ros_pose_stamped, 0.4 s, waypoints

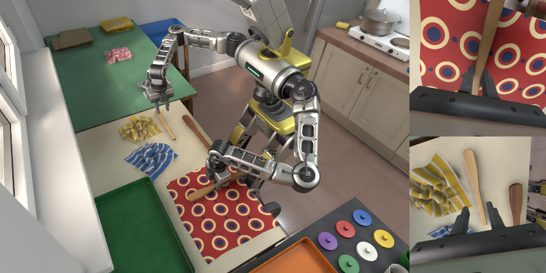R 436 -239 104, 0 0 -100, -100 1 0, 37. L 399 214 28, -1 1 -100, 0 100 1, 18. Base. Camera 734 707 919, -34 -61 -72, -87 49 0
right_pose: {position: {x: 0.4364, y: -0.2386, z: 0.1041}, orientation: {x: -0.704, y: 0.710, z: -0.002, w: 0.001}}
right_gripper: {position: 0.0370}
left_pose: {position: {x: 0.3991, y: 0.2137, z: 0.0279}, orientation: {x: 0.002, y: -1.000, z: -0.004, w: 0.004}}
left_gripper: {position: 0.0179}
base: {forward: 0.0000, left: 0.0000, turn_left: 0.000}

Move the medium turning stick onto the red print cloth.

right_pose: {position: {x: 0.4362, y: -0.2385, z: 0.1042}, orientation: {x: -0.704, y: 0.710, z: -0.002, w: 0.001}}
left_pose: {position: {x: 0.3988, y: 0.2129, z: 0.0184}, orientation: {x: 0.002, y: -1.000, z: -0.004, w: 0.004}}
left_gripper: {position: 0.0000}
